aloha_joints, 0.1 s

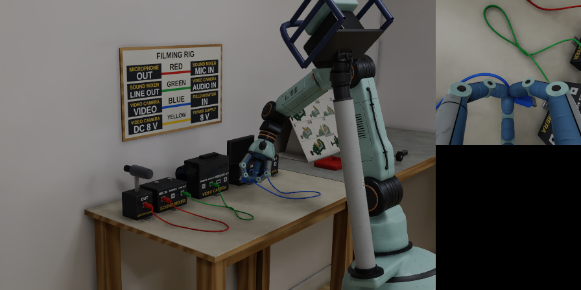R joints 5 -2 115 36 62 -28, 376 91 76, 2 49 -87, 100 5 5, 3, tips 0 -8 133, 9 5 133, -9 4 133. Torso joints 115. Base. Camera -743 1527 603, 65 -73 -21, -75 -66 0
[0.092, -0.040, 2.013, 0.620, 1.075, -0.490, 0.02, 0.000, -0.008, 0.133, 0.009, 0.005, 0.133, -0.009, 0.004, 0.133, 0.115, 0.000, 0.000, 0.000]

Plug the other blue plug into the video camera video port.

[0.249, 0.090, 2.025, 0.992, 1.204, -0.727, 0.01, 0.000, -0.008, 0.132, 0.007, 0.004, 0.132, -0.007, 0.004, 0.132, 0.115, 0.000, 0.000, 0.000]
